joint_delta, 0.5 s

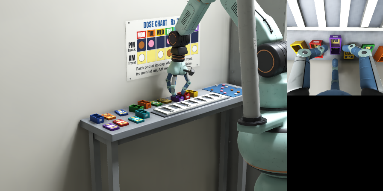R joints 3 32 103 1 34 -64, 503 -23 894, 8 0 -100, 48 87 4, 44, tips 0 -30 147, 26 15 146, -26 15 146. Torso joints 280. Base. Camera -861 1261 1416, 75 -60 -28, -63 -78 -2

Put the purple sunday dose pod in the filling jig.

R500521501500479500500t500500500i500500501m500500501 B500500500
